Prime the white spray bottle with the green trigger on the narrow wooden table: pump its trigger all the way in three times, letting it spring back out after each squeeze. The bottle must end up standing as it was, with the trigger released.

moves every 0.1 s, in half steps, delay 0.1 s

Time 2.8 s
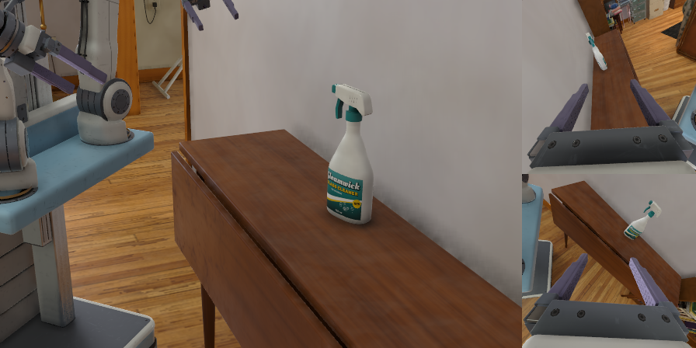C523 R424585555563561548576465445080e367546596 L473584694540544419408525468080e406546686

hold
R515502505
R539506513503504501500
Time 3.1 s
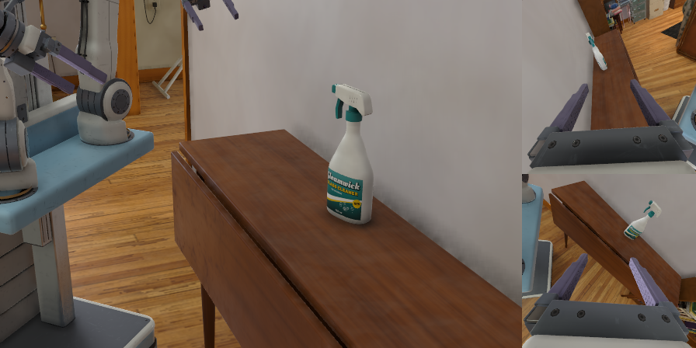C523 R424585555563561548576465445080e367546596 L473584694540544419408525468080e406546686

R573512525506506501500
R601516533507510500500
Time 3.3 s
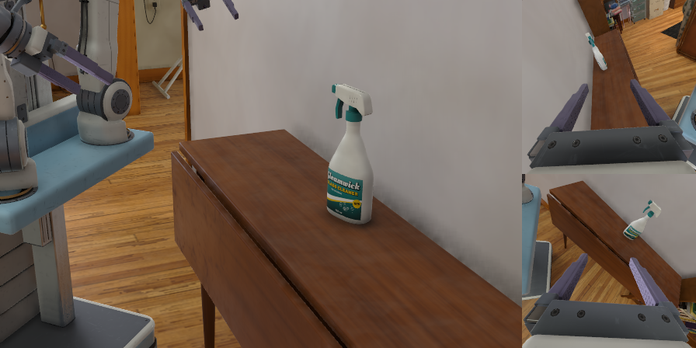C523 R428586556563561548575466444080e367546596 L473584694540544419408525468080e406546686

R622518539507512500500
R630518541509512499500
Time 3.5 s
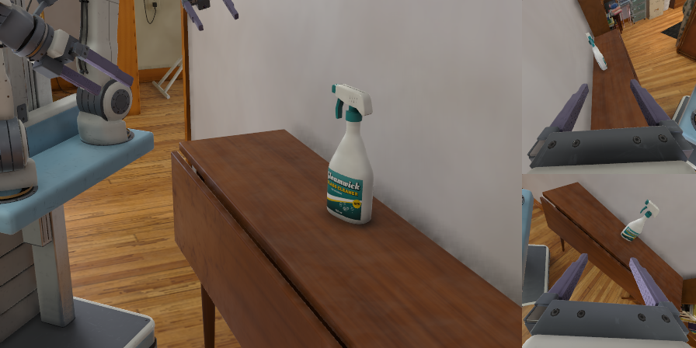C523 R438588559565560548574467441080e367546596 L473584694540544419408525468080e406546686

R634516543510512501500
R633518541510512501500
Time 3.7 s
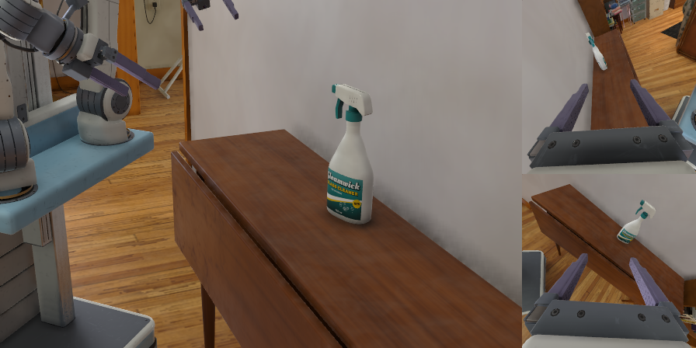C523 R449589563566559547572469438080e368546595 L473584694540544419408525468080e406546686

R634516543509514499500
R633516541509514499500
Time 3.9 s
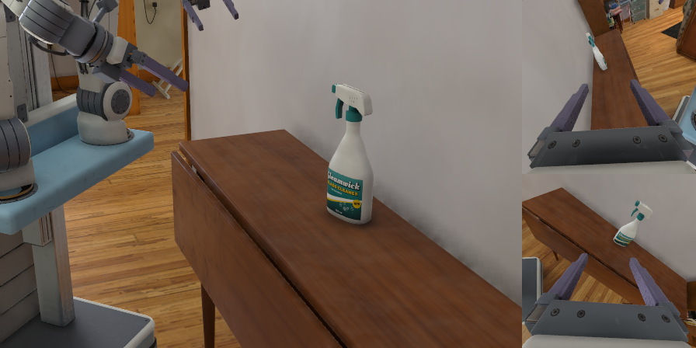C523 R461591566567558546570471435080e370546593 L473584694540544419408525468080e406546686

R635516540509514499500
R635516540510514501500
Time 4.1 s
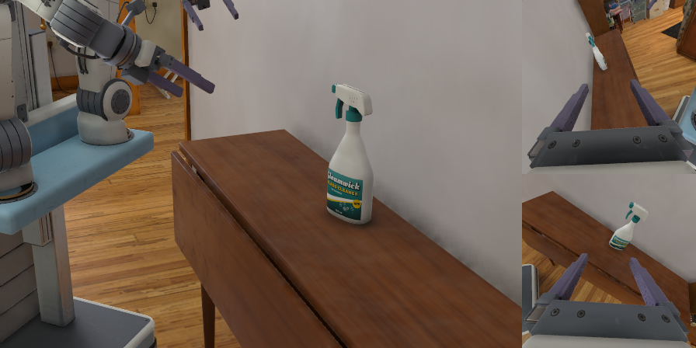C523 R472592570569557545567473431080e373546591 L473584694540544419408525468080e406546686

R636518542510514501500
R634518543512516500500
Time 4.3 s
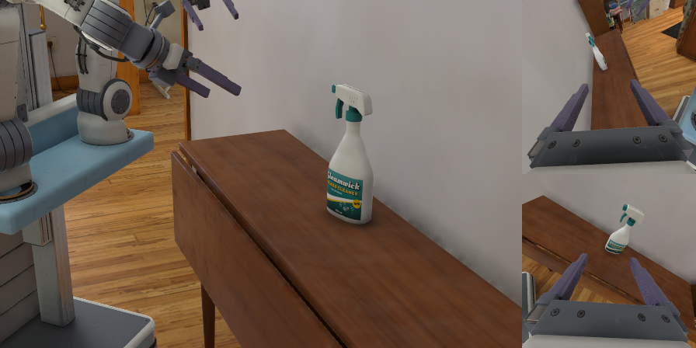C523 R484594573570556544565476428080e379547588 L473584694540544419408525468080e406546686

R634520543512516500500
R633522541512516500500
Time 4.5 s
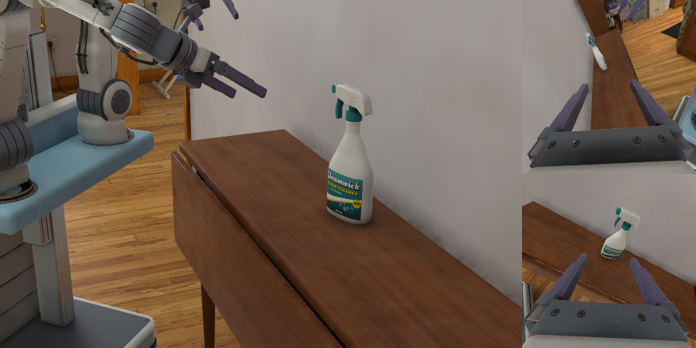C523 R495595577572555543562478424080e385548586 L473584694540544419408525468080e406546686

R626524541512518500500
R613526537513518499500
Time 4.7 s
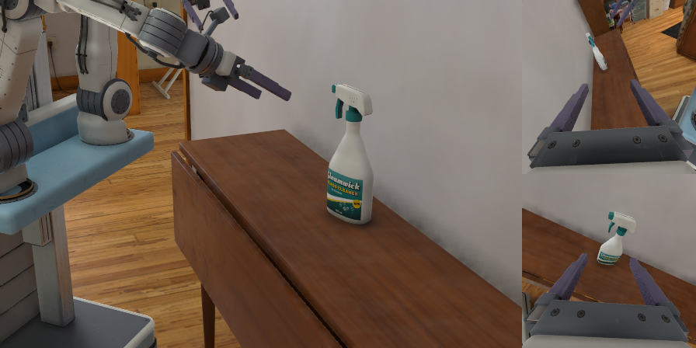C523 R507597581574554541558481421080e392551585 L473584694540544419408525468080e406546686

R594526533513516499500
R573524525511514498500
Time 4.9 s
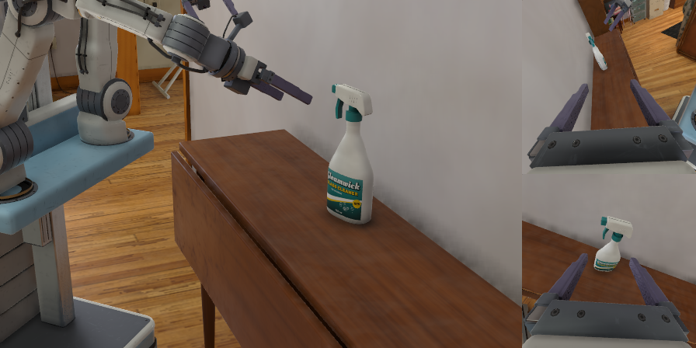C523 R517600584576552540554484417080e399553584 L473584694540544419408525468080e406546686

R548518517507512500500
hold
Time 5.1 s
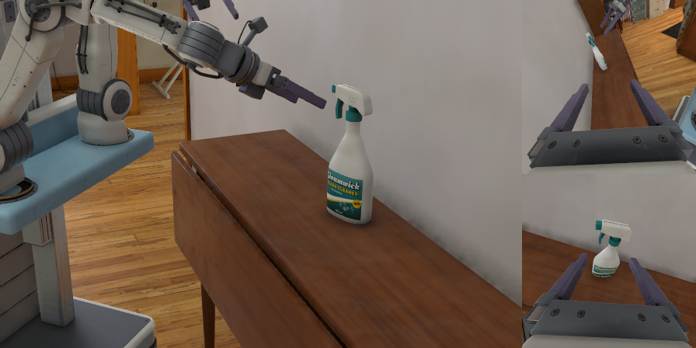C523 R523602586577551538551487415080e404556584 L473584694540544419408525468080e406546686

hold
hold
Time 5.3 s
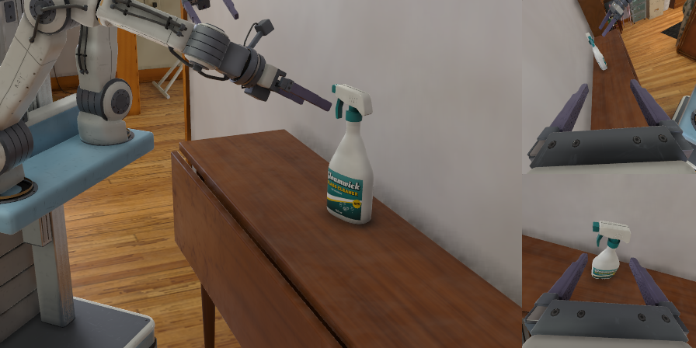C523 R524603587578551537549488414080e406557585 L473584694540544419408525468080e406546686

hold
R517514508
R537528517499500498500
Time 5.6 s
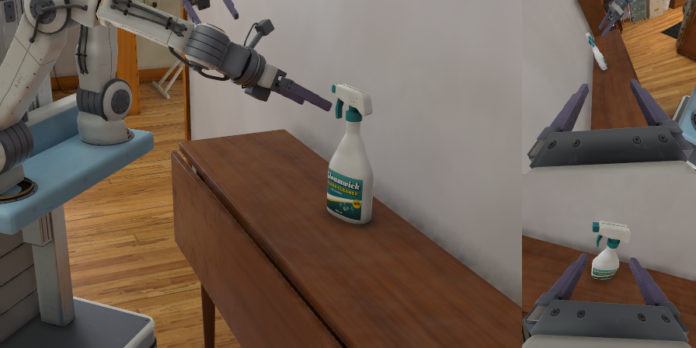C523 R525603587578551537549488413080e406557585 L473584694540544419408525468080e406546686

R555542527
R563546529501502497500
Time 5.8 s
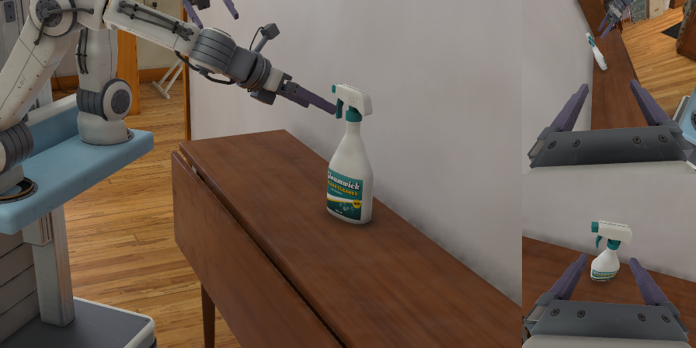C523 R528606589578550537549488414080e408558585 L473584694540544419408525468080e406546686

R568544533
R568542533
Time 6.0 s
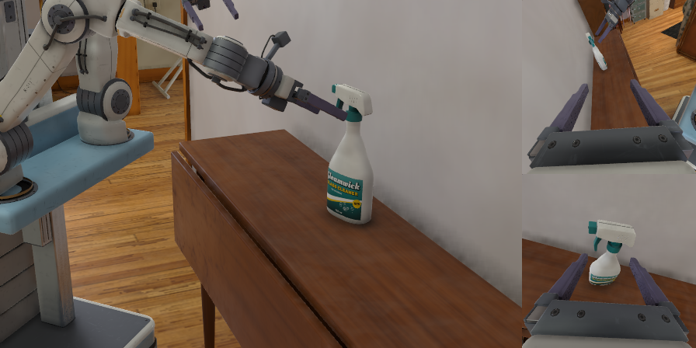C523 R534610591579550537548488413080e413561585 L473584694540544419408525468080e406546686

R561534530
R551528524
